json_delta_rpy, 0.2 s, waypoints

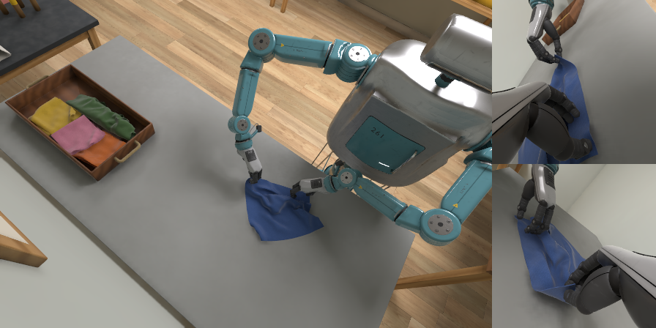R 423 -318 854, 10 18 -98, 49 85 21, 0, tips 15 42 122, 21 55 124, 4 54 123. L 337 -128 817, 3 -3 -100, -59 81 -4, 40, tips 15 -20 124, 21 -74 125, 4 -74 125. Base. Camera 870 -165 1792, -45 -19 -87, -58 80 12

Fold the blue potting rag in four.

{"right": {"position": {"x": 0.2, "y": -0.1, "z": 0.2}, "thumb": {"thumb_x": 2.1, "thumb_y": 7.7, "thumb_z": -3.0}, "index": {"index_x": -0.5, "index_y": -7.8, "index_z": -2.9}, "middle": {"middle_x": 0.0, "middle_y": -0.6, "middle_z": -0.3}}, "left": {"position": {"x": 0.0, "y": -0.1, "z": -4.7}, "grip": 0.42, "thumb": {"thumb_x": 0.2, "thumb_y": -0.1, "thumb_z": 0.0}, "index": {"index_x": 0.0, "index_y": 0.4, "index_z": 0.0}, "middle": {"middle_x": 0.0, "middle_y": 0.4, "middle_z": 0.0}}, "base": {"forward": 0.0, "left": -0.2, "turn_left": 0.0}}
